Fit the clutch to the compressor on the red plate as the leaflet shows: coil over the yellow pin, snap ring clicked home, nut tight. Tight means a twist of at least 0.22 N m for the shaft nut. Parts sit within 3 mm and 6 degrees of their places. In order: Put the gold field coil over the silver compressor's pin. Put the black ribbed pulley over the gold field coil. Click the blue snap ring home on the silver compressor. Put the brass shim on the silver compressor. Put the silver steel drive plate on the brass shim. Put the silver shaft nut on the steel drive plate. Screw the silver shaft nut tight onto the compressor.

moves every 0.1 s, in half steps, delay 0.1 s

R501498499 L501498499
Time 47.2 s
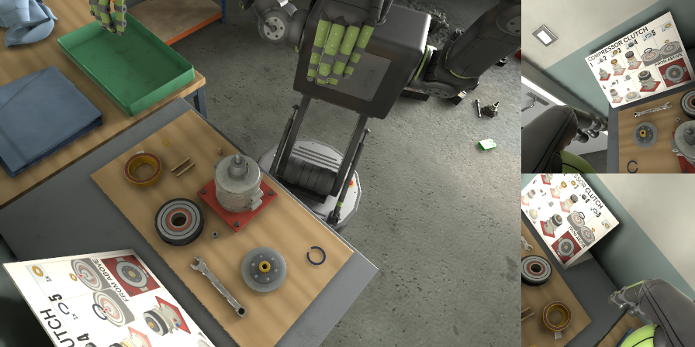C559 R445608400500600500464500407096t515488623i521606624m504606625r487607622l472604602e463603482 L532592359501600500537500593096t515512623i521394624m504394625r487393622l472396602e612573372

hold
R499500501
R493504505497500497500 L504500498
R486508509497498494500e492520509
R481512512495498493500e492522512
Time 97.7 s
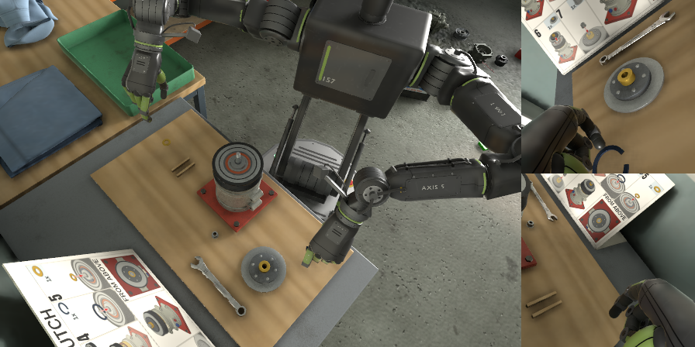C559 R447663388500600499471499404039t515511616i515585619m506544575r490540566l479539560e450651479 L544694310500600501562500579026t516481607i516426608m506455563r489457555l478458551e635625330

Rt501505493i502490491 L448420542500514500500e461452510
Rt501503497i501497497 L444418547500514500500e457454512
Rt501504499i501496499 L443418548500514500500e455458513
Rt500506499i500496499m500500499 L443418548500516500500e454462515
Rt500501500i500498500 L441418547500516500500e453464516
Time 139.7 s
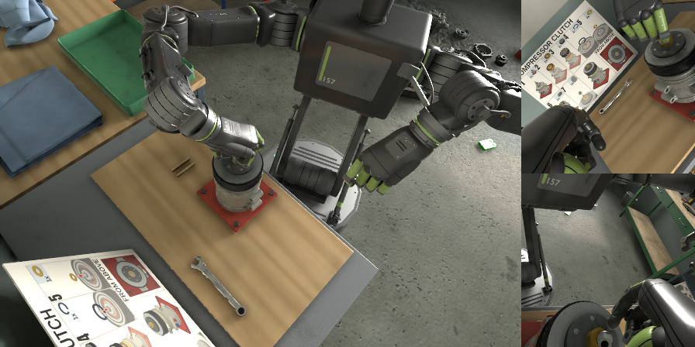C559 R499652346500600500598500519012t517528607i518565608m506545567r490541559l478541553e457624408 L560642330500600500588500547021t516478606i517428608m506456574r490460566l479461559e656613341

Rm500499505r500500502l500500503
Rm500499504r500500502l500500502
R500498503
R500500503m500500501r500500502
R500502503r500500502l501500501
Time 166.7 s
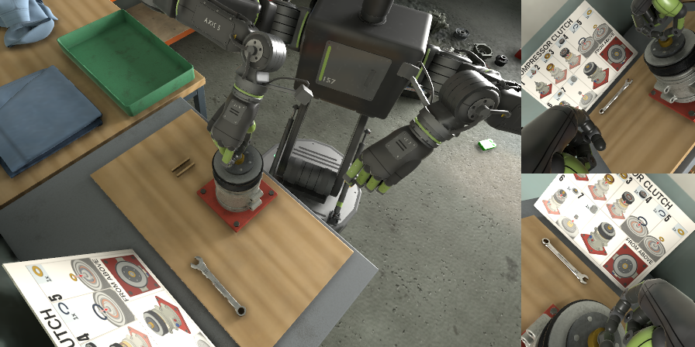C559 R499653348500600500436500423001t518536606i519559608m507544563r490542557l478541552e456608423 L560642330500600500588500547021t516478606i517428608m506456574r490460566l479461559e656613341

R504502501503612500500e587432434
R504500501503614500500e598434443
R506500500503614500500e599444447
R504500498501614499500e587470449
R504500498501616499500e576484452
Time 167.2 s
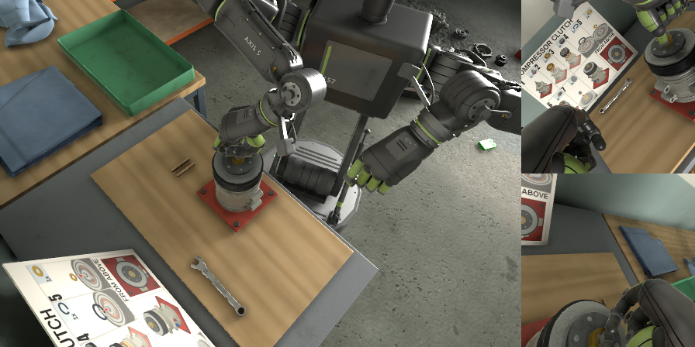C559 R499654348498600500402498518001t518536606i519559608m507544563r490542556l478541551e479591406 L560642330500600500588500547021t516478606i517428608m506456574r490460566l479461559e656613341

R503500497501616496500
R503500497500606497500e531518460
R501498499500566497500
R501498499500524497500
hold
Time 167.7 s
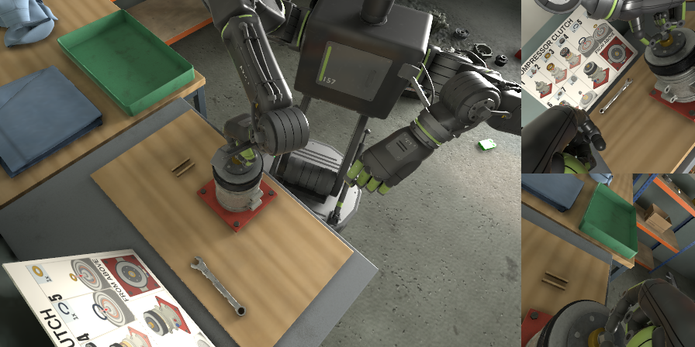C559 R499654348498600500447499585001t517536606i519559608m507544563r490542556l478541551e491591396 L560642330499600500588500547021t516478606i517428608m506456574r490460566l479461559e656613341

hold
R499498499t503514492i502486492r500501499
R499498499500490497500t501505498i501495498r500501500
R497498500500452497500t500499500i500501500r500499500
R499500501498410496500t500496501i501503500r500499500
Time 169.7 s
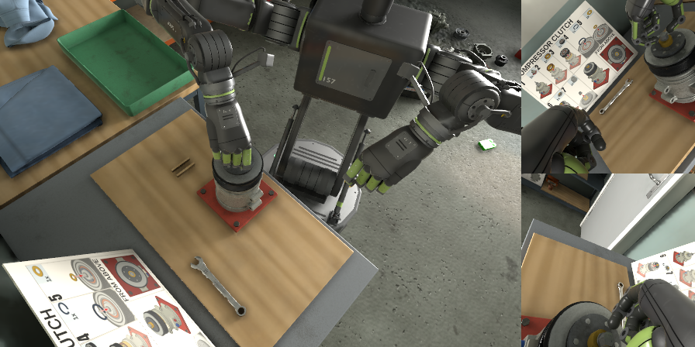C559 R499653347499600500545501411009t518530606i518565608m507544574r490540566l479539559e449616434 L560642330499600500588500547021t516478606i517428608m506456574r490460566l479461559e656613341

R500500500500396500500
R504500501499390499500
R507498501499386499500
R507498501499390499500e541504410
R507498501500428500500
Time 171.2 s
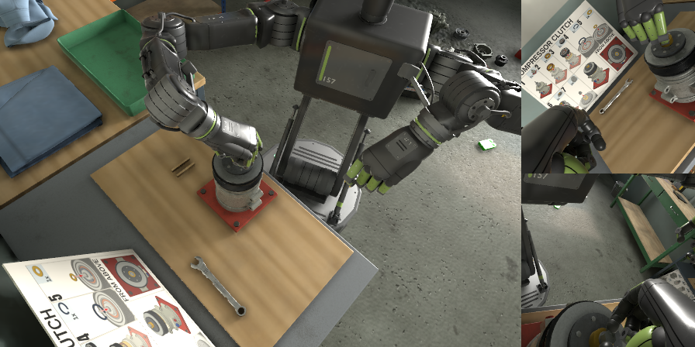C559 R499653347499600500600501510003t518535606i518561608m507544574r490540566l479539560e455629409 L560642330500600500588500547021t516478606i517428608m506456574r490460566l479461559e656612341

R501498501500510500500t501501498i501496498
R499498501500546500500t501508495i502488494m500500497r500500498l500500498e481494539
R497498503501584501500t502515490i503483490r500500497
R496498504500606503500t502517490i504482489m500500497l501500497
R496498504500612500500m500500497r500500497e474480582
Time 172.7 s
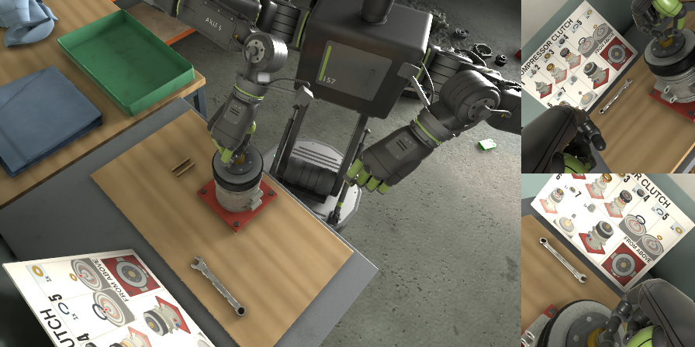C559 R498653348499600500435500424001t518535606i518559608m507544564r490541558l479541552e456608422 L560642330500600500588500547021t516478606i517428608m506456574r490460566l479461559e656613341

R501500501503614500500e586438432
R503500500503614500500t502517490i504484489r500502499e599432444
R503500500501616501500e602442450
R501500499503614500500e584472449
R500500497501616499500e574488451
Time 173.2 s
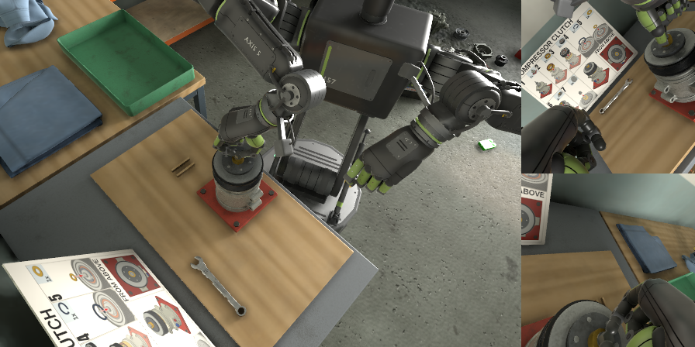C559 R499654348498600500402498520002t518535606i518559608m507545563r490543556l478541551e479591406 L560642330499600500588500547021t516478606i517428608m506456574r490460566l479461559e656613341

R500500497501616499500
R498498496501604499500e531516460
R498498496500562497500
R497498497499522499500t502516491
Ri504484489
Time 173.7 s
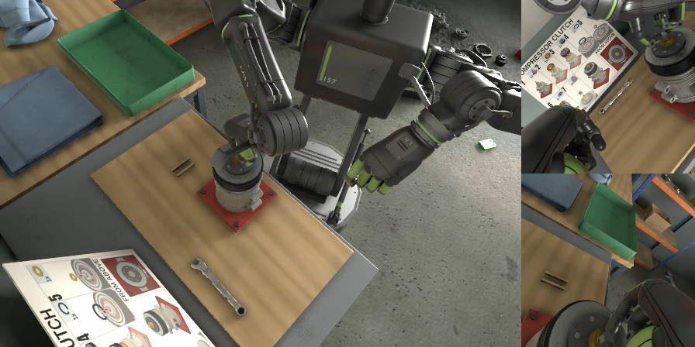C559 R499654348498600500447499585001t517536606i518559608m507545563r490543556l478541551e491591396 L560642330499600500588500547021t516478606i517428608m506456574r490460566l479461559e656612341

hold
R499498501500500500500
hold
hold
hold
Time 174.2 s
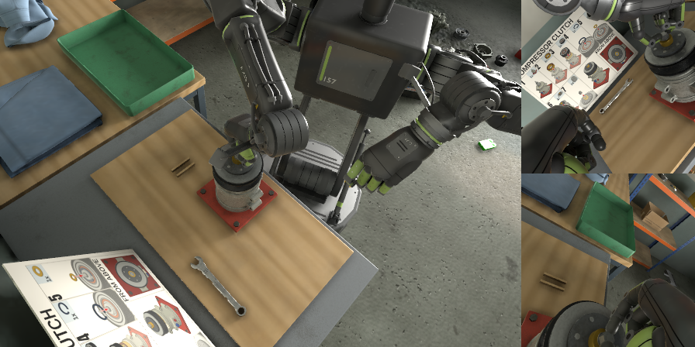C559 R499654348497600500448498585001t517536606i518559608m507545563r490543556l478541551e491591396 L560642330499600500588500547021t516478606i517428608m506456574r490460566l479461559e656613341

R497500500498498496500t502512493i503487491
R499500499500490494500t501505498i501495497
R497500500501452496500t500499500i500501500
R497500500500410497500t500497500i500503500
R499500501500390497500t500495501i499505500e471478547
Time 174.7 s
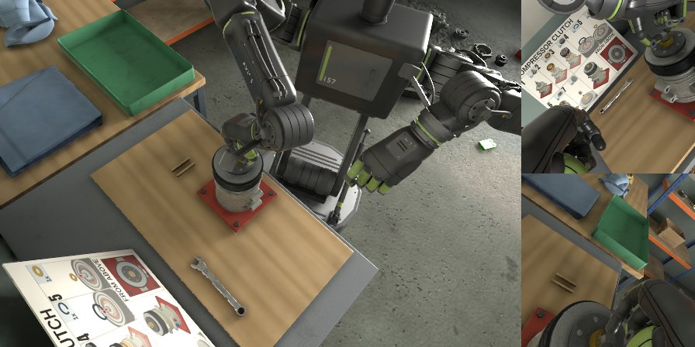C559 R499654348498600500436498577002t517535606i518559608m507545563r490543556l478541551e490591397 L560642330499600500588500547021t516478606i517428608m506456574r490460566l479461559e656613341

R499498504499386499500t500495502i499504500
R500496506499388499500t500496501
R499498504499386499500t500499499i500502500m500499502r500499502l500499501e437500567
R496500502497386500500m500499506r500498504l500499503
R497498500497388500500i500500499l500498506
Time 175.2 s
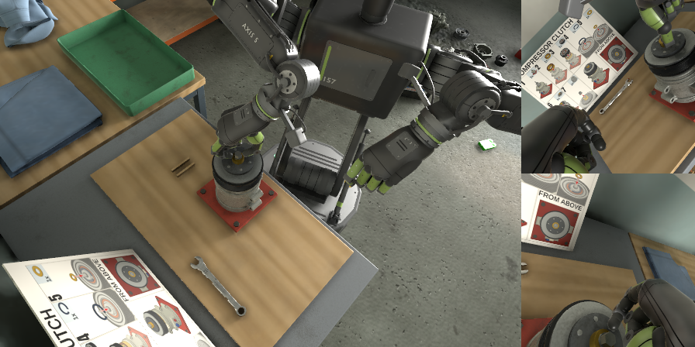C559 R498654348499600501404499471010t517530607i517565608m507544564r490542557l478541551e478587412 L560642330499600500588500547021t516478606i517428608m506456574r490460566l479461559e656613341

R497498500499388499500m500500506r500499506l501499505e416550575
R497498500499388499500m499500506r500499505
R497498500499392499500t500499500r500500504l501500502
R497498500499398499500m500500504r500500502l500500502e444566549
R499498499499404499500m500500502r500500502
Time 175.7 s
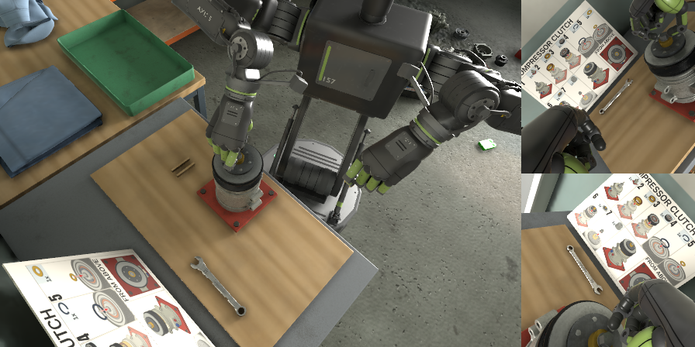C559 R498654347498600501477501403010t517530606i518565608m506543573r490541564l479539557e457601431 L560642330499600500588500547021t516478606i517428608m506456574r490460566l479461559e656613341

R500498500499408499500l500500502
R500500500499410499500e468578490
R499498499499406499500r500500501e474590466
R497500500501402499500e487586445
R501500501501394499500
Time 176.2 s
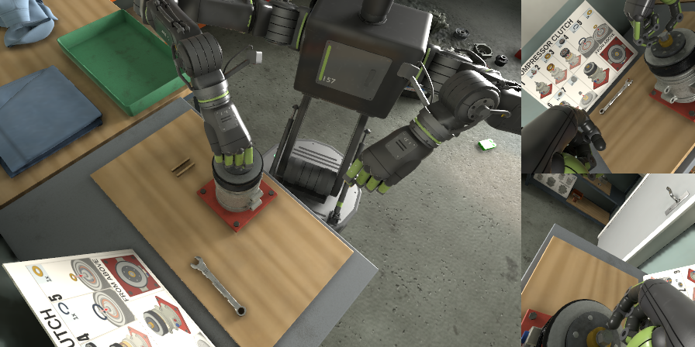C559 R498654347498600500560501420010t517529606i518565608m506543574r490540566l478539559e448620432 L560642330500600500588500547021t516478606i517428608m506456574r490460566l479461559e656612341

R504500501499388499500
R507498501499388499500
R507498501499392499500e541502410
R507498501500428500500
R504496501500474500500
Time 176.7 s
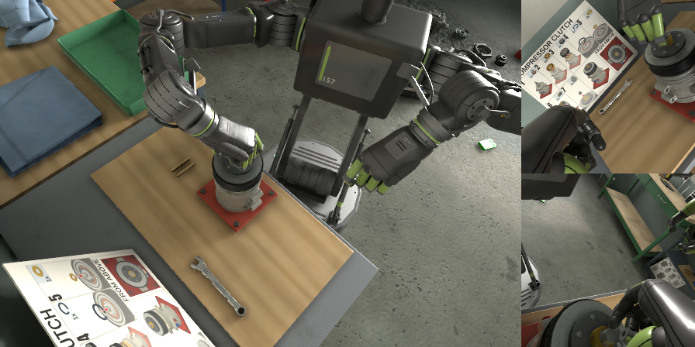C559 R499654347500600500600500500010t517529606i517565608m506543574r490540566l478539560e453629411 L560642330500600500588500547021t516478606i517428608m506456574r490460566l479461559e656613341

hold
hold
R500500503t500504500i500495500
hold
Rt500504500
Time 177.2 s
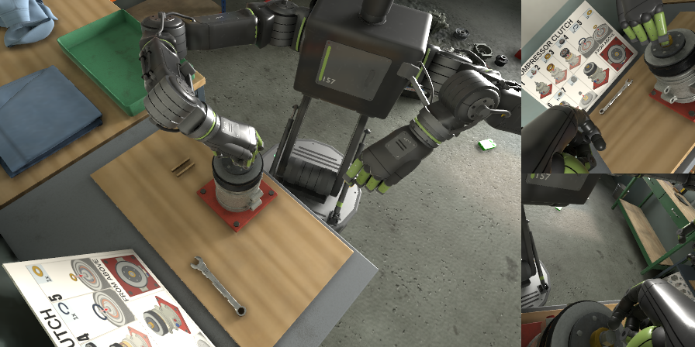C559 R499654347500600500599500511008t517531606i518563608m506543574r490540566l478539560e455629408 L560642330500600500588500547021t516478606i517428608m506456574r490460566l479461559e656613341

R500498500500502500500i501495500
Rt500502501i500500499
R500498503500504500500t500502500i500500499
Rt501503500i500501499
R499498501499510501500t500503500
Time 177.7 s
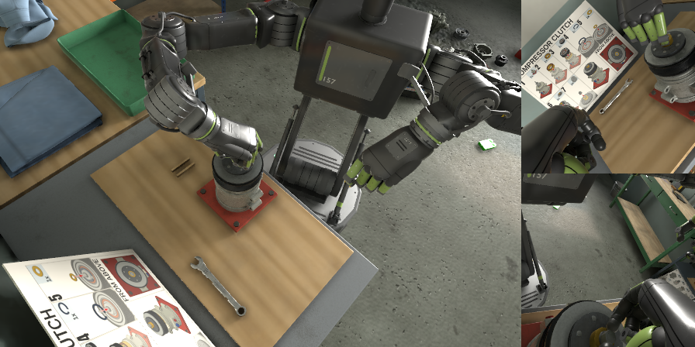C559 R499654347500600500600500509003t517535607i518561608m506543574r490540566l478539560e455629409 L560642330500600500588500547021t516478606i517428608m506456574r490460566l479461559e656613341

R499498501500546503500t501505497i501493497m500500499r500500499l500500499
R497498503501584501500t502511493i503486493m500500497r500500497l501500497e468490571
R496498504500604500500t503516489i504481489
R496498504500610500500m500500497r500500497
R497498506500608500500t501516489i502481488m500500497r500500497l501500498e485472570
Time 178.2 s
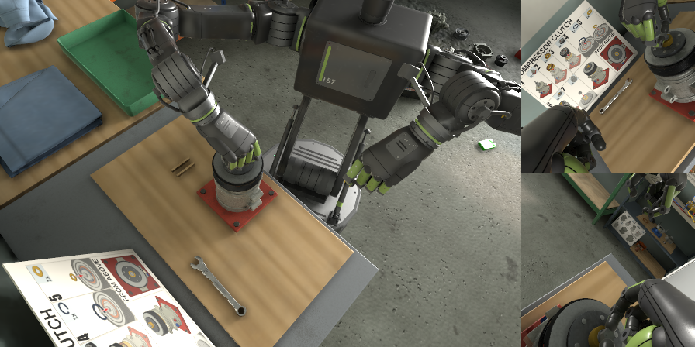C559 R499654347499600501585502448000t519537606i519561608m506543572r490540563l479539557e449627421 L560642330499600500588500547021t516478606i517428608m506456574r490460566l479461559e656613341

R497498503500600500500m500500497l500500498
R497498503500598500500m500500497r500500497l500500498
R500498503500598500500m500500497r500500497l500500498
R500498503501598501500e518452489
R500498503503602500500m500500497r500501497l500501498
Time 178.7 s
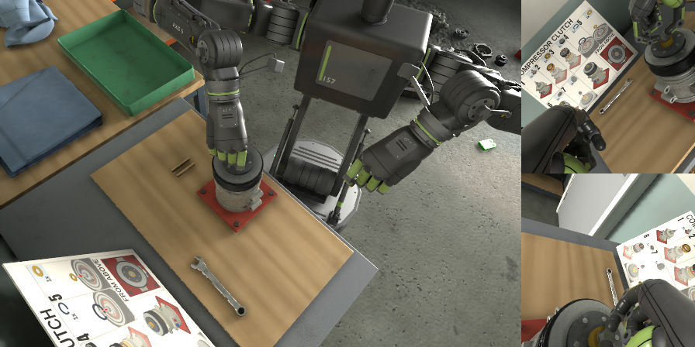C559 R498654347499600500509500400000t519536606i519560608m506543567r490540559l479540554e448620432 L560642330500600500588500547021t516478606i517428608m506456574r490460566l479461559e656613341

R500498503503606500500
R501500501501610501500e551436435
R501498501501614501500t501518489i503483489m500501498r499501499l500501499e569428427
R501498501501618501500e580436424
R503498500503618500500e592436432
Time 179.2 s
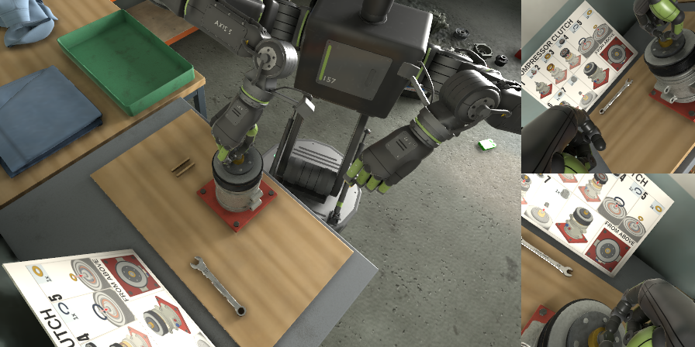C559 R498654348499600500420499440001t518535606i519559608m506544564r490541557l478541552e460603419 L560642330500600500588500547021t516478606i517428608m506456574r490460566l479461559e656612341

R503498500503618500500m500501499r500501499l500501499e599436441
R503498500501618499500e598448446
R501498499501618499500e582474448
R500498497501612499500e573488453
R500498497501574499500
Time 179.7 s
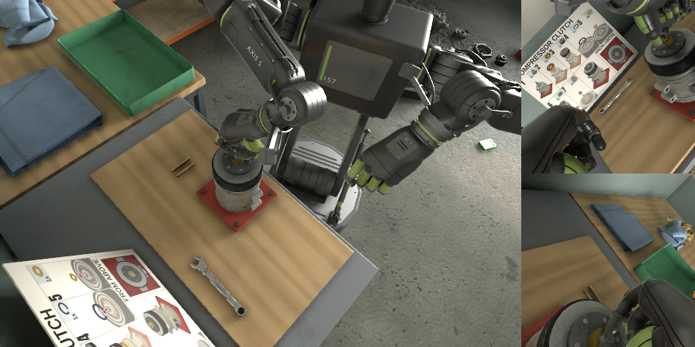C559 R499654348498600500410498544002t517535606i518559608m506545563r490542556l478542551e484590403 L560642330499600500588500547021t516478606i517428608m506456574r490460566l479461559e656612341

hold
R499498499
Rt503517490r500501500
R499498501500500500500
hold
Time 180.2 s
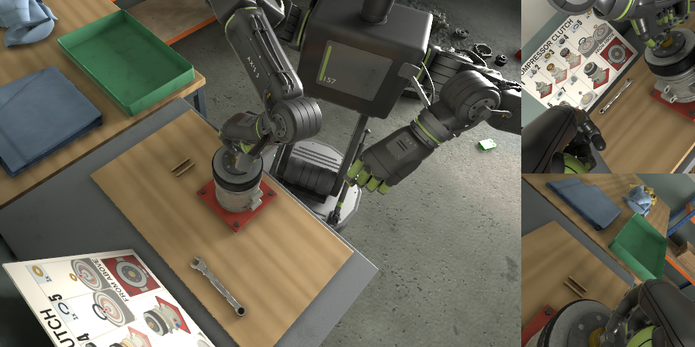C559 R499654348498600501422498562002t517536606i518559608m506545563r490543556l478542551e489590399 L560642330499600500588500547021t516478606i517428608m506456574r490460566l479461559e656613341

hold
hold
R499498499498500496500t502515491i503485490
R497498497500498494500t501507496i501493496
Rt500499500i500501500
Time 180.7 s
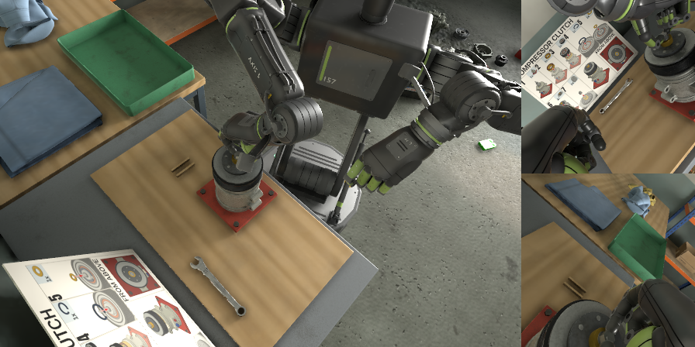C559 R499654348497600501422497563002t517536606i519559608m506545563r490543556l478542551e490589399 L560642330499600500588500547021t516478606i517428608m506456574r490460566l479461559e656613341

R499498499498490496500t500497500i499503500
R500498500498456496500t500495501i499505500
R500500503500418497500t500494500i499506500m500499504r500499502l500499501
R499498504499400499500t500495500m500499506r500500504l501498505e457488553
R499498504499396499500r500499504l500499503
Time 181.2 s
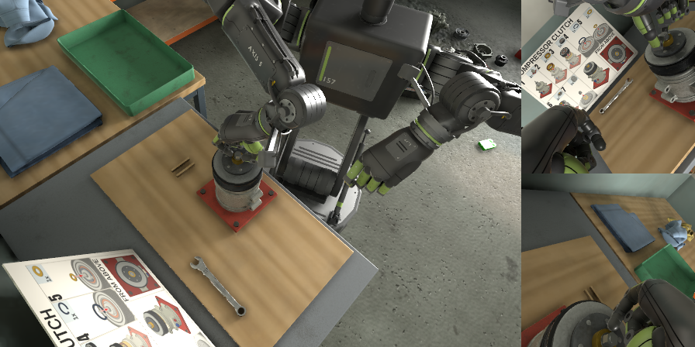C559 R498654347499600501403499525010t517530606i517565608m506545564r490543557l478542551e486588403 L560642330499600500588500547021t516478606i517428608m506456574r490460566l479461559e656613341

R499498504499394499500m500500506r500497505l501498505
R499500501499394499500t501500500m500500505r500497504l500500503e427518569
R497498500497394500500m500499505r500498504
R497498500497396500500l500500502
R499500501499394499500i500499499m500500502r500500502e425560567
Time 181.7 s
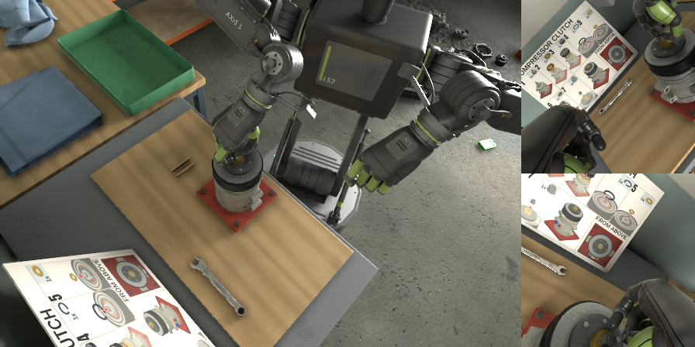C559 R498654347499600500427499432012t518528606i517566608m506543573r490540564l478540557e468592420 L560642330499600500588500547021t516478606i517428608m506456574r490460566l479461559e656613341

R499500501499396499500
R499498501499400499500r500501501l501500501
R499500501499406499500r500501501e458560535
R500500500499408499500
R500498500499408499500l500499501e471572493
